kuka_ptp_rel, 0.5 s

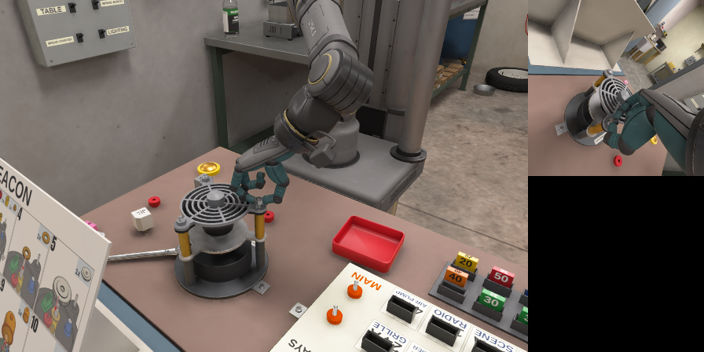R joints 3 26 43 87 -53 86 112, 492 127 130, 0 1 -100, 45 -89 -1, 3, tips 15 28 90, 15 49 92, 5 37 54. Torso joints 487. Base. Camera 851 442 470, -65 -55 -52, -64 77 -2

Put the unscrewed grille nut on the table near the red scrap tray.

PTP_REL {A1 22.64, A2 -17.58, A3 10.38, A4 20.96, A5 7.62, A6 -39.17, A7 -43.16}
GRIP(0.0)
